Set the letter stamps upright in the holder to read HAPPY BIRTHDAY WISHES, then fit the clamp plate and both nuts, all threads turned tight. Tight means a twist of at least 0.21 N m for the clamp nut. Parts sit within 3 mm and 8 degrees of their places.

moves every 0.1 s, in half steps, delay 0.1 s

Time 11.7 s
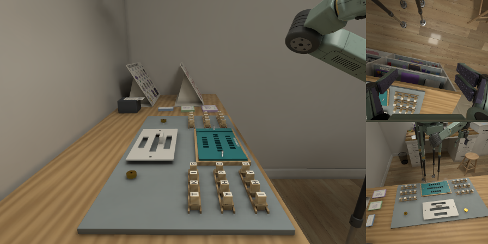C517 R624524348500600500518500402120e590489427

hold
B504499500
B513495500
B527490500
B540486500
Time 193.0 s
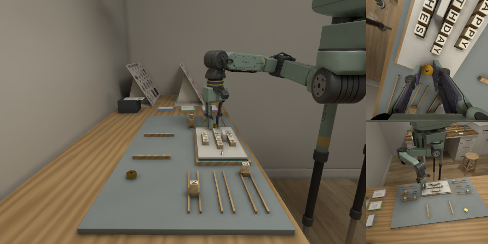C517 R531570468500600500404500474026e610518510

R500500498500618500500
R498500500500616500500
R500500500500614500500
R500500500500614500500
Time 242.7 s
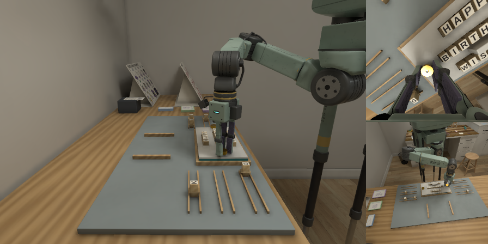C517 R529570407500600500567500574025e565497489

R500502500500598500500
R500502498500600500500
R500502498500582500500
R498502498500544500500
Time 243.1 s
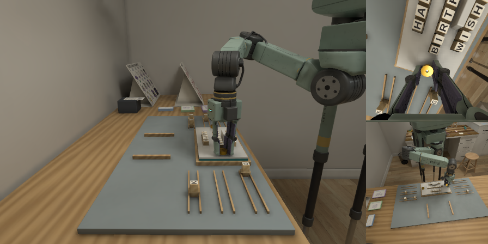C517 R529571407500600500598500521025e566495489

hold
R498502498498502500500
hold
hold
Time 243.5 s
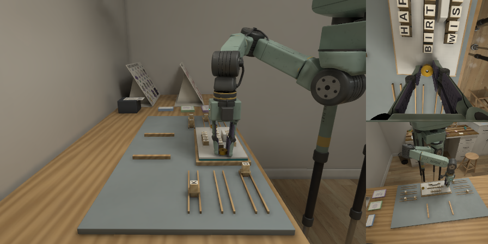C517 R529571407500600500600500501025e567493488

R500500500500500500500
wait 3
R500500500500498500510
R500500500500498500508
R500500500500500500500
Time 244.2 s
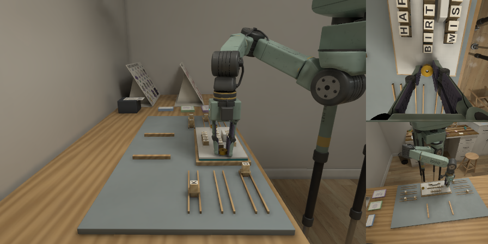C517 R529571407500600500600500501025e567493488

hold
R500500500500492500500
R498500498500460500500
R498502498500424500500
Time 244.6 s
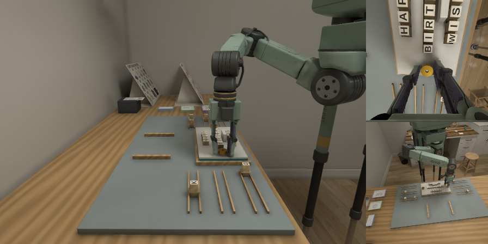C517 R529571407500600500600500502033e567493488

R500502498500400500500
R500500500500388500500
R500500500500384502500
R500500500500386500500e490542509
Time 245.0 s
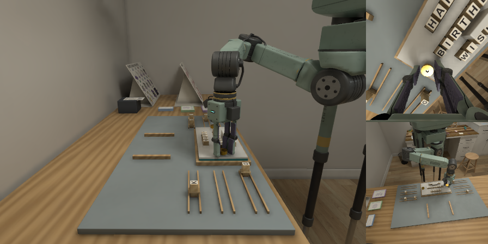C517 R529571407500600500578500563033e565499489

R502500500500386500500
R500500500500384500500
R500500500500386500500
R500500498500384500500
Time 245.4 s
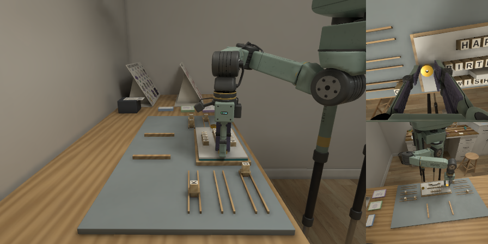C517 R529571407500600500507500600033e563508491

R500500500500386502500
R500502500500386502500
R502502502502384500500
R500500500502384500500e492532501
